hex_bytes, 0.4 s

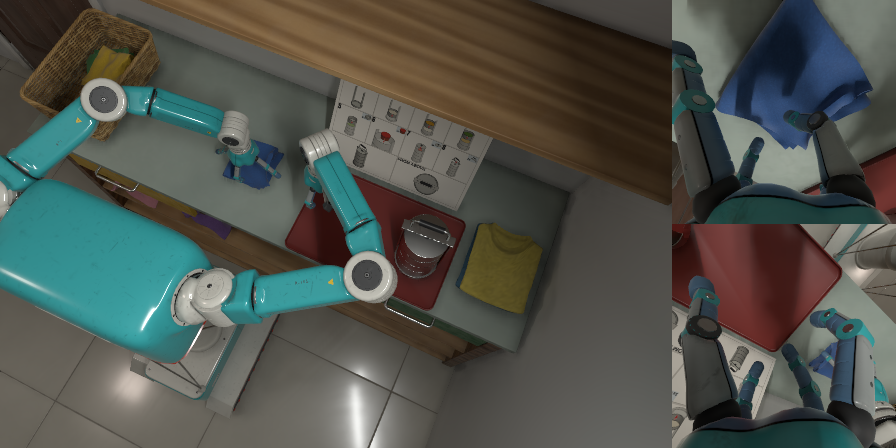R -37 1141 506, 1 100 1, -82 0 57, 78, tips 0 -86 116, 44 0 123, 0 5 122, -45 0 123. L -255 1293 652, 1 100 4, 40 -4 92, 40, tips 0 9 123, 96 0 109, 0 -45 123, -95 0 110. Base. Camera 1330, 0 94 34, 100 0 0

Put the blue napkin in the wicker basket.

8008008008008008005F28007FE7F38008008008008008008008008007DF80E8AF7FB7E881CAF0800800800800800800800800800800800800800800800
